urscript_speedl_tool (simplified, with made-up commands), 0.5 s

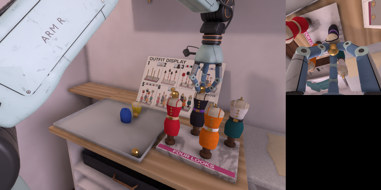R 222 174 546, -1 100 -1, 98 1 20, 18, tips 0 -18 146, 16 7 146, -14 8 146. Base. Camera 385, 1 36 93, 100 -3 0

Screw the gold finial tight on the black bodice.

speedl(in_tool([0.000, 0.000, -0.002, 0.00, 0.00, 0.65]), a=5)
rq_move(248)
set_thumb([0.000, 0.000, 0.000])
set_index([0.000, 0.000, 0.000])
set_middle([0.000, 0.000, 0.000])
set_base([0.000, 0.000, 0.000])
